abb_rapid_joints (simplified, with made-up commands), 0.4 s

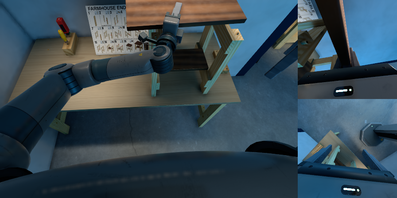R joints 104 86 -89 127 100 -101 5, 403 -473 526, 0 1 -100, -60 80 1, 128. L joints 58 6 -80 107 -28 -72 -14, 683 -183 552, 93 -37 5, -5 0 100, 19. Torso joints 905. Base. Head -6 62. Camera 122 -15 891, 47 -4 -88, -10 -99 -1
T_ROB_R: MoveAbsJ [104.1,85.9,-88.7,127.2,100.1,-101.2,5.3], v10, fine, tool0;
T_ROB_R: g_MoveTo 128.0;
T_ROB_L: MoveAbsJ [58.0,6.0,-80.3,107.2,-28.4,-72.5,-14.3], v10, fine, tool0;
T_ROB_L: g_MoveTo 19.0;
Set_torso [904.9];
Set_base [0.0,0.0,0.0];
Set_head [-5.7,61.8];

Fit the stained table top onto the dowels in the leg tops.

T_ROB_R: MoveAbsJ [104.2,85.5,-88.6,127.8,100.2,-101.4,6.3], v200, fine, tool0;
T_ROB_L: MoveAbsJ [57.2,6.7,-81.0,106.5,-34.4,-71.0,-12.2], v200, fine, tool0;
T_ROB_L: g_MoveTo 0.0;
Set_base [-5.9,-47.1,-2.5];
